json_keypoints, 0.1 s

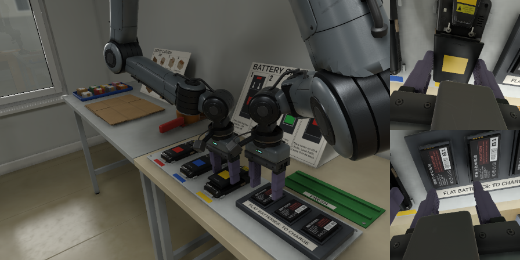R 189 -108 74, 0 0 -100, 18 -98 0, 57. L 163 40 44, 6 0 -100, 18 -98 1, 66. Base. Camera -183 -577 489, 36 85 -40, 90 -42 -8
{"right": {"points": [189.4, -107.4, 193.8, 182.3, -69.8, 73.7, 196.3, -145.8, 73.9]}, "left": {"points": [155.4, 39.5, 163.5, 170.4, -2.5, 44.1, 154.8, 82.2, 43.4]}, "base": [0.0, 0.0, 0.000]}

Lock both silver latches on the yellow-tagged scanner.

{"right": {"points": [189.3, -107.4, 193.8, 182.2, -69.7, 73.7, 196.1, -145.7, 73.9]}, "left": {"points": [154.6, 39.2, 155.4, 168.6, 2.0, 35.9, 154.8, 76.9, 35.3]}, "base": [0.0, 0.1, 0.000]}
